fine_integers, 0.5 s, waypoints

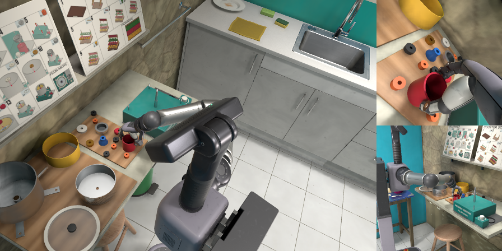R 472 -189 58, 0 0 -100, 98 20 0, 53, tips 13 4 104, 21 70 105, 5 70 105, -9 34 55. Base. Camera -66 347 1020, 31 -60 -74, -79 -60 16
47213,-18859,5850,19889,24266,14,5306,1253,431,10427,2054,7015,10487,488,6978,10488,-861,3379,5508,0,0,0

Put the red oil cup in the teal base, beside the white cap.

47068,-19144,6250,19888,24274,1,3692,1255,1431,10427,2014,6496,10489,508,6654,10493,-861,3385,5095,4,1,0
